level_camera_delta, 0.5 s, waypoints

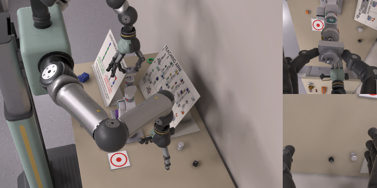R 109 1231 890, 0 100 1, -42 -1 91, 126, tips 0 -74 144, 23 72 147, 0 72 146, -23 72 147. L -19 1004 1150, 5 98 -21, 97 1 25, 36, tips 0 29 144, 23 -88 141, 0 -25 146, -23 -78 145. Base. Camera 1432, 2 71 71, 100 -3 0

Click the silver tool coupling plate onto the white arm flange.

R500500500500500500499t500500500i500500500m500500500r500500500 L498529505500500500485t500483495i500499500m500527489r500500500 B500500500
